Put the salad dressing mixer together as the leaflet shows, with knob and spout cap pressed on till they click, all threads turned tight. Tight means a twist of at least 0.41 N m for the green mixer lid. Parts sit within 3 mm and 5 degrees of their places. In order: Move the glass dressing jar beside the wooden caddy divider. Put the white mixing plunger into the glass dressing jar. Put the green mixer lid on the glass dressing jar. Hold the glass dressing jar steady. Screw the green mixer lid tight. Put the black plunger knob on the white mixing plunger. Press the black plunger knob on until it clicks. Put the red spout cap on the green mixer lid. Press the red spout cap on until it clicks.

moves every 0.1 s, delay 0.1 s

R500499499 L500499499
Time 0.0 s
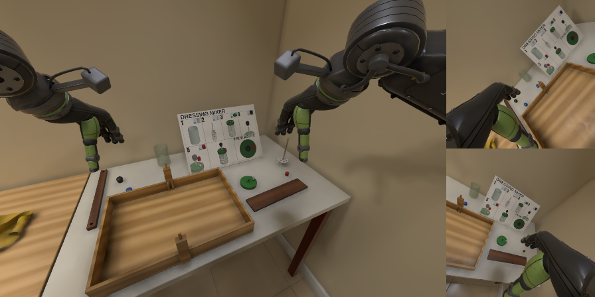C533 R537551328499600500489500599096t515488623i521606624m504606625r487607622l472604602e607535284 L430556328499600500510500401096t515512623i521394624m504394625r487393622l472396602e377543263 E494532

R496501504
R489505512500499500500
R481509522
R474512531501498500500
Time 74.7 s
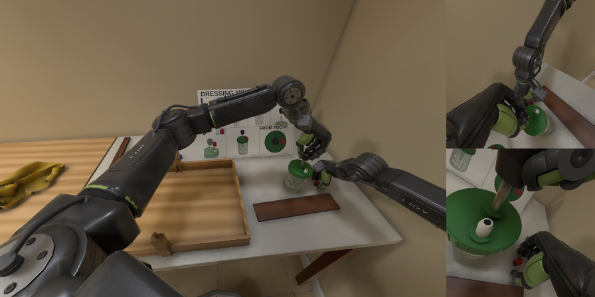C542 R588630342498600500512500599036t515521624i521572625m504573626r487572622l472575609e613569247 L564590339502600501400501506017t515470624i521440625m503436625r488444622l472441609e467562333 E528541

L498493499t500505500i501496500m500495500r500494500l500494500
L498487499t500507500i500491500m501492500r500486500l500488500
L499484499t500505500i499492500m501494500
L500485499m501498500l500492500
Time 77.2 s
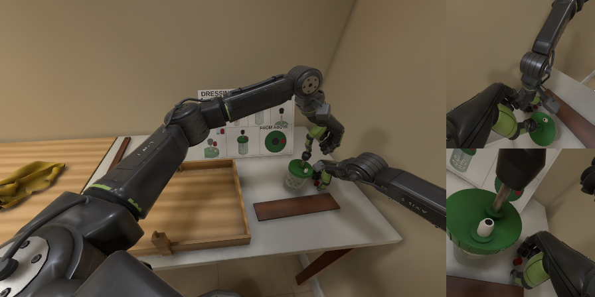C542 R588630343498600500512500599036t515521624i521572625m504573626r487572622l472575609e614570248 L571585341498600501400498506032t515476624i521429625m504429625r487429622l472427609e477557331 E528541

L498490499
L498490498t500501500
L498494498t499499499
hold
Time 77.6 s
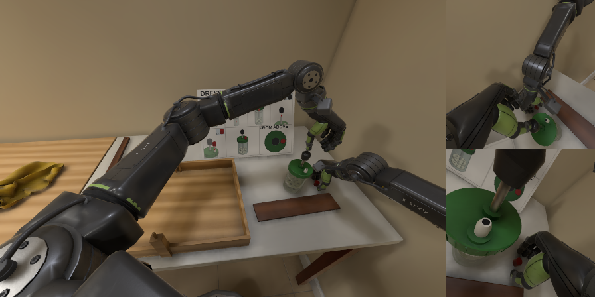C542 R588630342498600500512501599036t515521624i521572625m504573626r487572622l472575609e613569246 L570582340499600500400499506035t516479626i521429625m504429625r487429622l472427609e476556330 E528541

hold
Rt500505500i500496500m500494500r500495500l500495500 L491495499t500499499i500501500m500501500r500501500
L481491498
Ri500496500m500494500r500495500l500495500 L468491497
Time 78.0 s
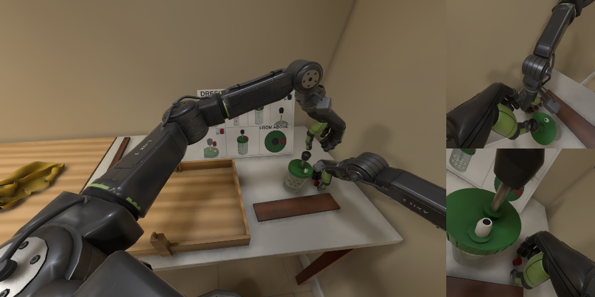C542 R588630342498600500512500599032t515523624i521570625m504570626r487570622l472572609e613569247 L567581340499600501400499506032t515477624i521430625m504430625r488429622l472427609e472556331 E528541

Rt500504500i500496500m500494500r500495500l500495500 L458493496e461500508
Rt500504500i500496500m500494500r500495500l500495500 L453495496
Rt500504500i500496500m500494500r500495500l500495500 L450497495
Rt500504500i500495500m500494500r500495500l500495500 L450498495
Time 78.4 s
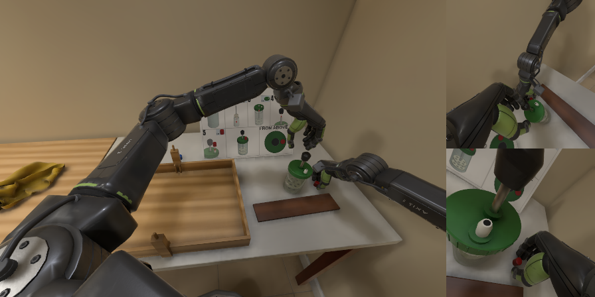C542 R588630342498600500512500599022t515528624i521566625m504563626r487565622l472567609e613570247 L552579339499600501400499506032t515477624i521430625m504430625r488429622l472427609e459557334 E528541

Rt500504500i500495500m500494500r500495500l500495500 L450496495
Rt500504500i500495500m500494500r500495500l500495500 L450497495
Rt500504500i500495500m500494499r500494500l500495500 L451497495
Rt499500500i500495500m500499499r500494500l500495500 L456497495e459501490
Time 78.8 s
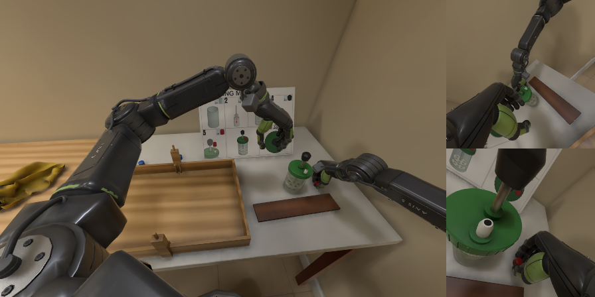C542 R588630342498600500512500599012t516532625i521560625m504557626r487559622l473561609e613570247 L530579337499600501400499506032t515477624i521430625m504430625r488429622l472427609e438559333 E528541

Rt500505499i500498499m500499499r500495500l500495500 L462497496e464499489
Rt500510497i500497498m500498499l500496500 L473497497
R500498499t501512496 L483498498
R500493498500504500500t501509498 L492499498
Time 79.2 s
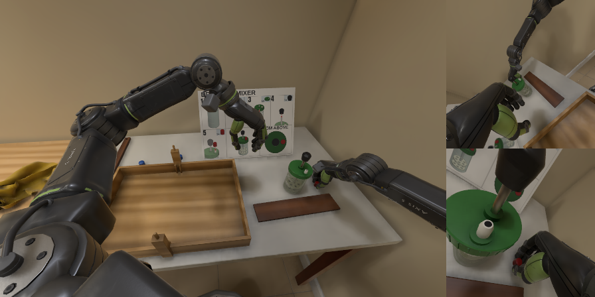C542 R588630342498600500512500599010t515533624i521559625m504556626r487552622l473554609e614570247 L513578335500600500400499506032t515477624i521430625m504430625r488429622l472427609e421560328 E528541

R499485498500508500500i500495499m501495498r500499500l500499500
R497481497501513500500 L500499499
R495479497501516500500
R495477496500518500500
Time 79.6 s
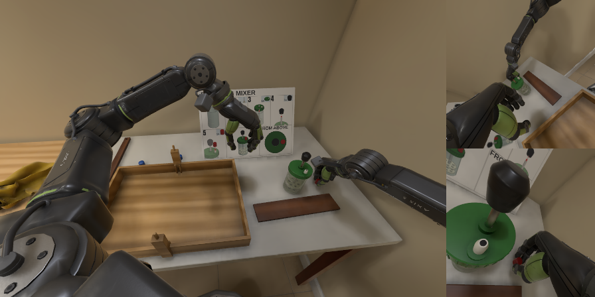C542 R587624341498600501527500596009t515533625i521559626m504555626r487551622l473553609e613566248 L512578335499600500400499506032t515477624i521430625m504430625r488429622l472427609e421560328 E528541

R494476495499519500500t501510497i499494498
R494475495499519500500t501509497i499495498
R494475495500519500500t501510497
R494475495500519499500t501509497
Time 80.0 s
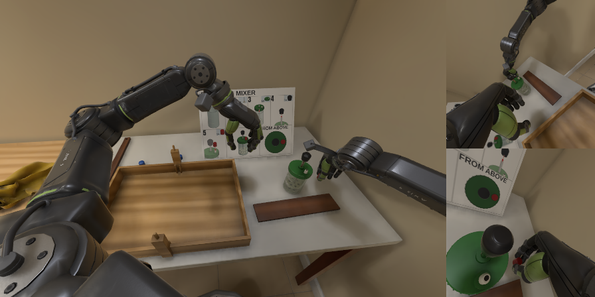C542 R585615340498600500550501586009t516533625i521559625m504555626r487551622l473553609e612563251 L512578335499600500400499506032t515477624i521430625m504430625r488429622l472427609e421560328 E528541

R494475494499518499500t501508498
R493475494499519500500
R494475495500519500500t500510497i500494498
R494476495500519500500t500511496
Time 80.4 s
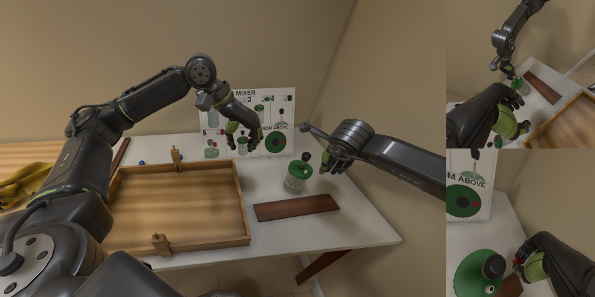C542 R582605338499600500573501568009t516533624i521559625m504555626r487551622l473553609e607557256 L512578335499600500400499506032t515477624i521430625m504430625r488429622l472427609e421560328 E528541

R494477494500519500500t500508498i500495499m500497499
R491479492500517500500t500509498
R488483490500516500500t500508498m500496498e486483510
R485491489499517500500e484480510
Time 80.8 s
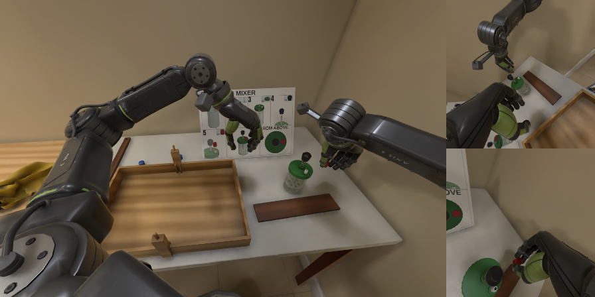C542 R578594335499600500591501542009t516533624i521559626m504556626r487551622l473553609e601549262 L512578335499600500400499506032t515477624i521430625m504430625r488429622l472427609e421560328 E528541

R485499488499518500500e483482510
R484502488500519500500e482483510
R483503489500518500500e480485511
R483503494500516500500e478486511
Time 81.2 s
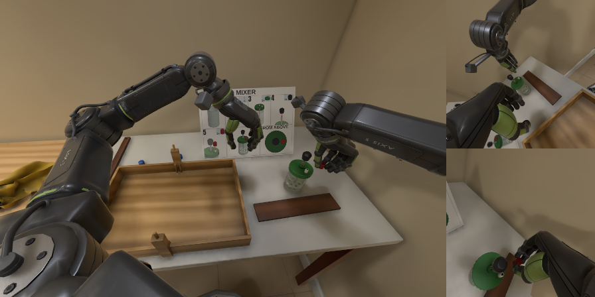C542 R572593331499600500598501519009t515533625i521559626m504555626r487551622l473553609e595543265 L512577335499600500400499506032t515477624i521430625m504430625r488429622l472427609e421560328 E528541

R485503500500513500500e477490512
R490502508500508500500e478493511
R495501512e481493508
R498500508e489496504
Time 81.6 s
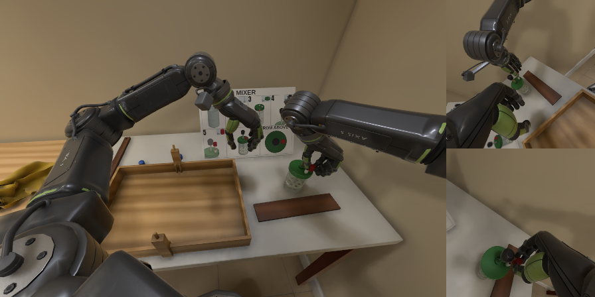C542 R566595331499600500600501500009t515533625i521559626m504555626r487551622l473553609e586538270 L512577335499600500400499506032t515477624i521430625m504430625r488429622l472427609e421560328 E528541

Re496499502
hold
hold
R500499499
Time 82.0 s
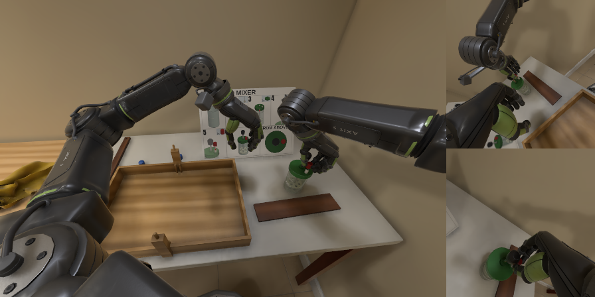C542 R565595334499600499600501500009t515533625i521559626m504555626r487551622l473553609e583537271 L512577335499600500400499506032t515477624i521430625m504430625r488429622l472427609e421560328 E528541

hold
hold
L501499498
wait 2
Rt502508498
hold
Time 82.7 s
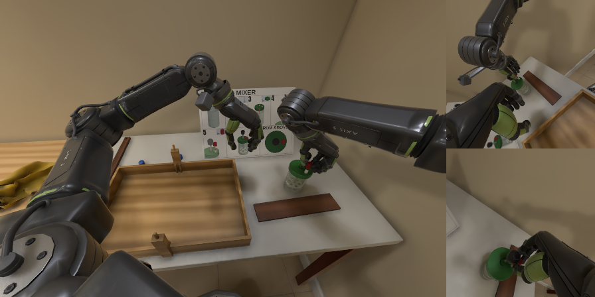C542 R565595334499600500600501500009t515533625i521559626m504555626r487551622l473553609e583537271 L512578335499600500400499506032t515477624i521430625m504430625r488429622l472427609e421560328 E528541

R501501498
R501503497500500501500
R502505497
R501506497
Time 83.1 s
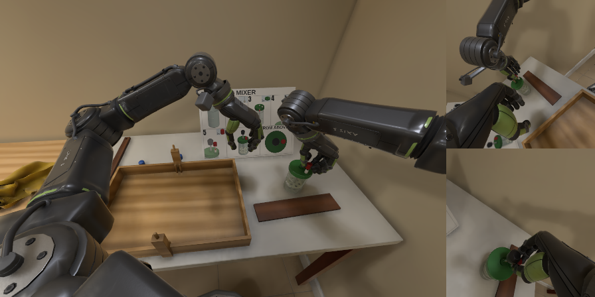C542 R565596333499600499600501500009t517533625i521559626m504555626r487551622l473553609e583537271 L512578335499600500400499506032t515477624i521430625m504430625r488429622l472427609e421560328 E528541

R501507498
R500507499
R501506499t500509497i499495498m500498499
R501504499
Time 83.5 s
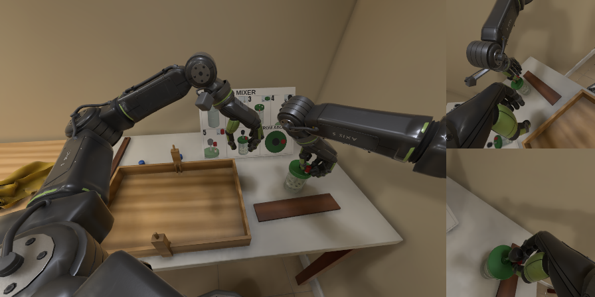C542 R565600333498600499600502500009t517533625i521559626m504555626r487551622l473553609e584539271 L512578335499600500400499506032t515477624i521430625m504430625r488429622l472427609e421560328 E528541

hold
hold
R500500498t500507498i500496499
R499500498t500502500i500499500m500499500
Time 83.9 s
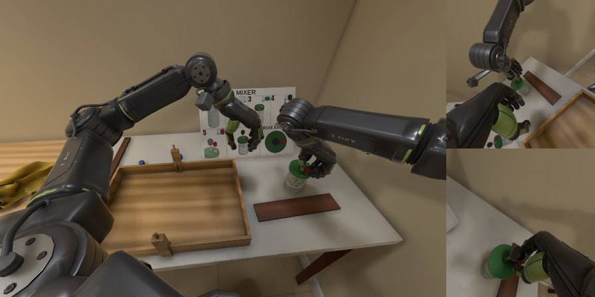C542 R565601333498600500600502500009t516533624i521559625m504555626r487551622l473553609e584539271 L512578335499600500400499506032t515477624i521430625m504430625r488429622l472427609e422560328 E528541

R499499498t500499500i500501500m500501500r500501500l500501500
R499498497t500497500i500503500m500503500r500504500l500504500
R499493497t500495500i500505500m500505500r500506500l500506500
R500487498t500493500i500507500m500511500r500510500l500511500
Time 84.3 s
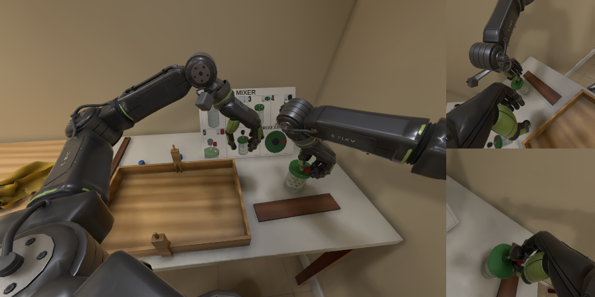C542 R565600333498600499600502500012t516532624i521561626m504557626r487552622l473554609e584539271 L512578335499600500400499506032t515477624i521430625m504430625r488429622l472427609e421560328 E528541

R502485499500498500500t499497500i500504500m500509500r500508499
R504487499500495500500i500501500m500505500r500509500l500508500
R508492499500489500500l500505500
R512497500500485500500t500501500
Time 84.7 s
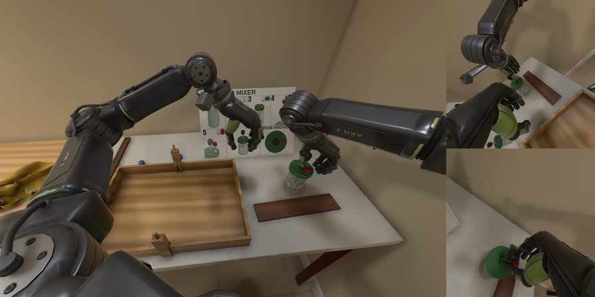C542 R566595333498600499600502506024t515527624i521566626m504566626r487564621l473566609e586536269 L512578335499600500400499506032t515477624i521430625m504430625r488429622l472427609e422560328 E528541

R512501500501486500500
R508504500501489500500
R504505499
R501506499500498500500
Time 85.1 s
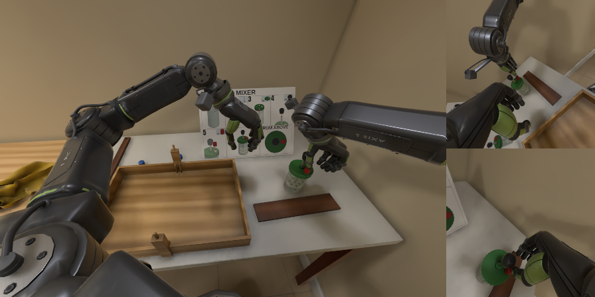C542 R570596333499600500597501523023t515528624i521566626m504566626r487566622l473568609e591535266 L512578335499600500400499506032t515477624i521430625m504430625r488429622l472427609e421560328 E528541

R500506499
R501508498
R501510498
R502513499
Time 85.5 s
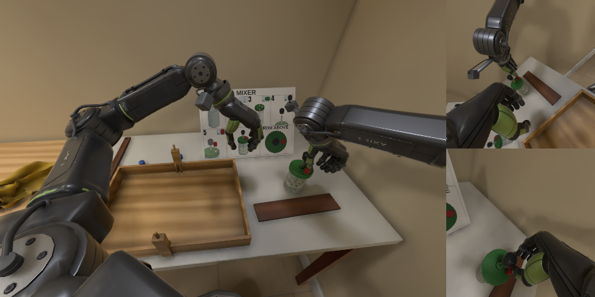C542 R570597334498600500597502525022t515529624i521566626m504566626r487566622l473568609e592536266 L512577335499600500400499506032t515477624i521430625m504430625r488429622l472427609e422560329 E528541

R502515499
R502517498
R502518498t501499501
hold
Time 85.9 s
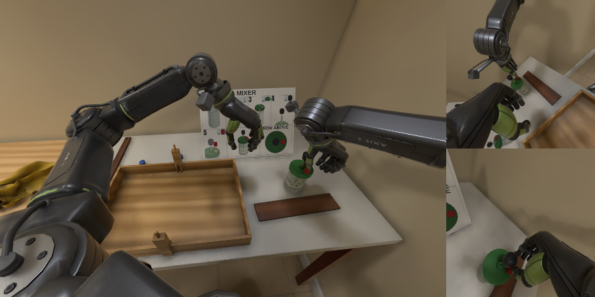C542 R570597335497600501597502525022t514528624i521566626m504566626r487566622l473568609e593537267 L512578336499600500400499506032t515477624i521430625m504430625r488429622l472427609e422560329 E528541

Rt502499502
R502516499
R502511498t502498502
R502504498
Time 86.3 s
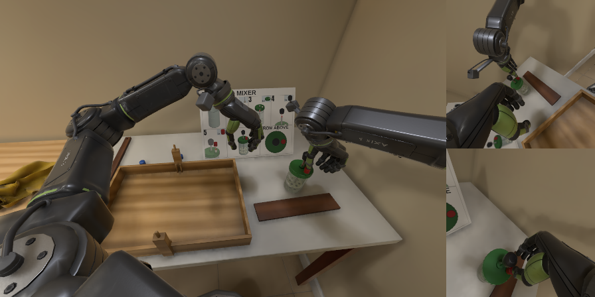C542 R570597335497600501597503525022t515529624i521566626m504566626r487566622l473568609e593537267 L512577336499600500400499506032t515477624i521430625m504430625r488429622l472427609e422560329 E528541

R502498499
R501492499
R499492498
Rt499501499
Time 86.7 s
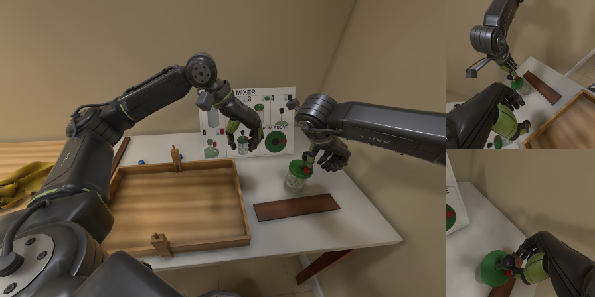C542 R570595333498600499597502525024t516527626i521566626m504566626r487566622l473568609e591535265 L512578335499600500400499506032t515477624i521430625m504430625r488429622l472427609e421560328 E528541

hold
hold
R503500500500501499500 L501499499
R504500501
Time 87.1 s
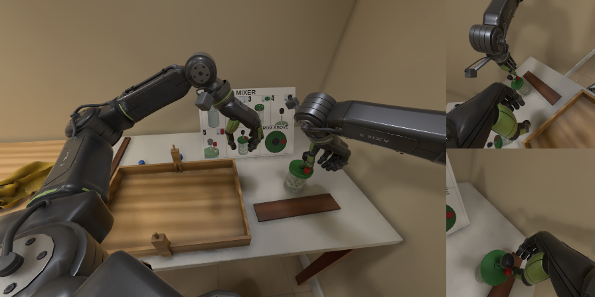C542 R570595333499600500597501525023t515528625i521566626m504566626r487566622l473568609e592535265 L512577335499600500400499506032t515477624i521430625m504430625r488429622l472427609e421560328 E528541

R502501500
R501503499
R501505499
R501505499
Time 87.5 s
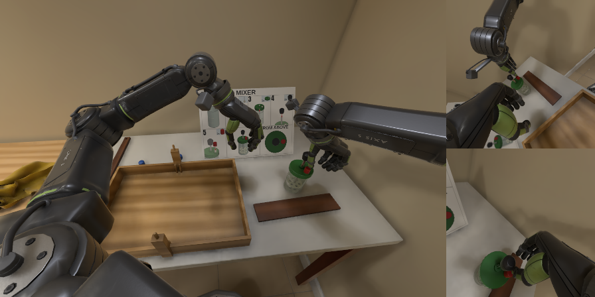C542 R571596334499600499597501524023t515528625i521566626m504566626r487566622l473568609e591536266 L512577335499600500400499506032t515477624i521430625m504430625r488429622l472427609e421560328 E528541

R500505499
R500508498
R501510498
R502513499
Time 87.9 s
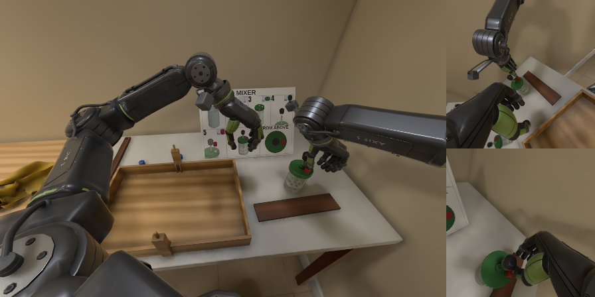C542 R571597335499600500597501524021t515530624i521566626m504566626r487566622l473568609e592536266 L512577335499600500400499506032t515477624i521430625m504430625r488429622l472427609e422560328 E528541

R502515499
R501517498t501497501
hold
R502517498t502496502
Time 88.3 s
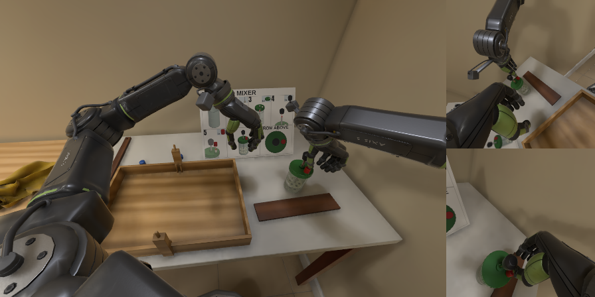C542 R571597335498600501597501524020t514531623i521566626m504566626r487566622l473568609e592537267 L512577336499600500400499506032t515477624i521430625m504430625r488429622l472427609e422560329 E528541

Rt502495502
hold
Rt502494503
hold
Rt502493503
Rt502492502
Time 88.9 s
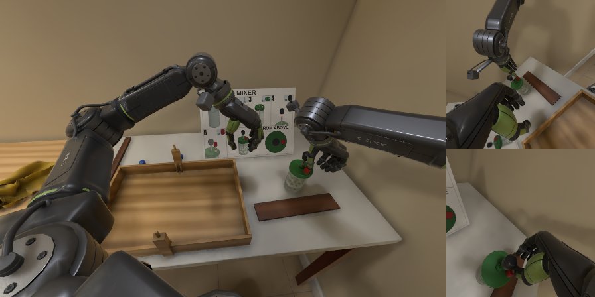C542 R571597335498600501597501524020t515531624i521566626m504566626r487566622l473568609e592537267 L512577336499600500400499506032t515477624i521430625m504430625r488429622l472427609e422560329 E528541

hold
R501512498
R499506498t503493502
R498500498
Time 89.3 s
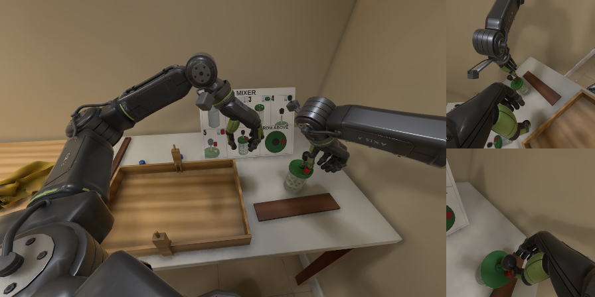C542 R571597334498600500597502524022t515529625i521566626m504566626r487566622l473568609e592536266 L512577336499600500400499506032t515477624i521430625m504430625r488429622l472427609e422560329 E528541

R497495498t502493501
R497495497
Rt500500499
Rt498504499
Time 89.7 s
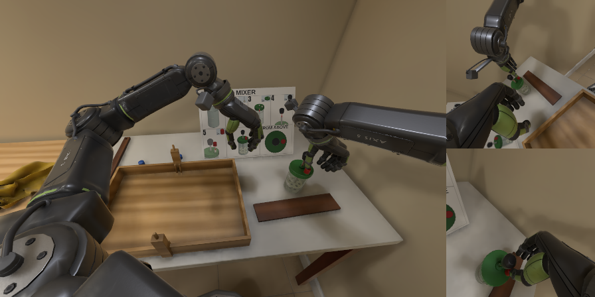C542 R570596333499600499597501524029t517522626i521566626m504566626r487566622l473568609e591535266 L512578335499600500400499506032t515477624i521430625m504430625r488429622l472427609e421560328 E528541

Rt498505499
R501499499
hold
R500495494t500492500i500509500m500508500r500509500l500509500
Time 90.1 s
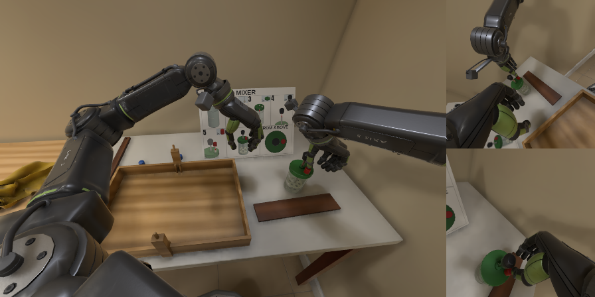C542 R570596334500600499597501524024t515527625i521566626m504566626r487566622l473568609e591535266 L512577335499600500400499506032t515477624i521430625m504430625r488429622l472427609e421560328 E528541

R501488485t500492500
R501477478
R500466473e507474482
R499460473e502465479
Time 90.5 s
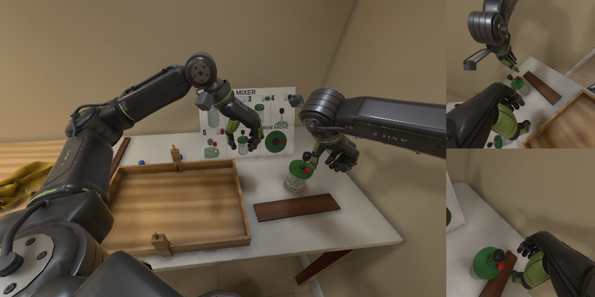C542 R570586325500600500597500525040t515520625i521574626m504574626r487575622l473577609e594528260 L512577335499600500400499506032t515477624i521430625m504430625r488429622l472427609e421560328 E528541

R498459476e497461478
R499465482e496470482
R499476488e497481487
R500486493e497489492
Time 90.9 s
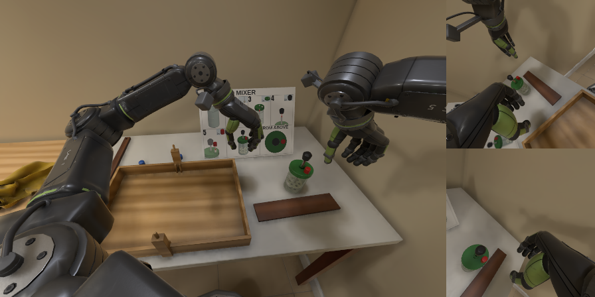C542 R569572318500600500597500525040t515519625i521575626m504574626r487575622l473577609e593515252 L512577335499600500400499506032t515477624i521430625m504430625r488429622l472427609e422560328 E528541

hold
R501498498
hold
hold
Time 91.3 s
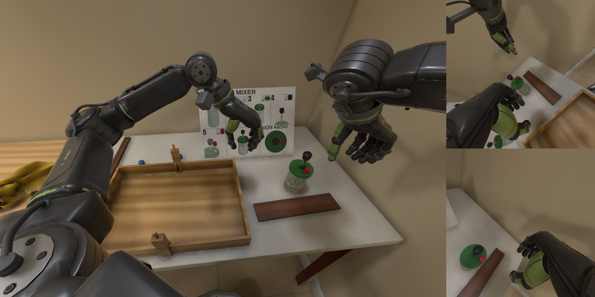C542 R569570317500600499597500525040t515519625i521575626m504574626r487575622l473577609e593513251 L512577335499600500400499506032t515477624i521430625m504430625r488429622l472427609e421560328 E528541

hold
hold
hold
hold
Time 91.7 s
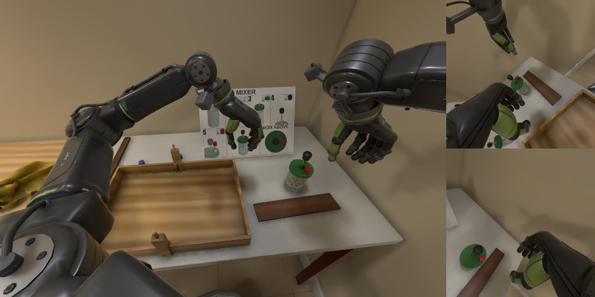C542 R569570317500600499597500525040t515519625i521575626m504574626r487575622l473577609e593513251 L512577335499600500400499506032t515477624i521430625m504430625r488429622l472427609e421560328 E528541

hold
hold
hold
hold
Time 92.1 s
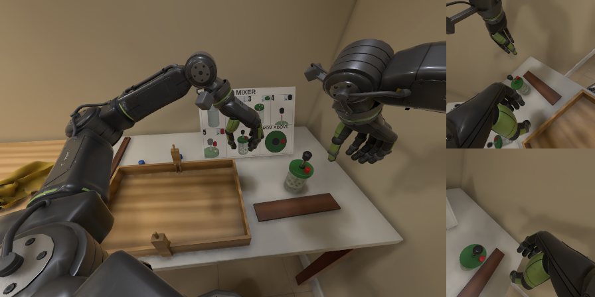C542 R569570317500600499597500525040t515519625i521575626m504574626r487575622l473577609e593513251 L512577335499600500400499506032t515477624i521430625m504430625r488429622l472427609e421560328 E528541

done
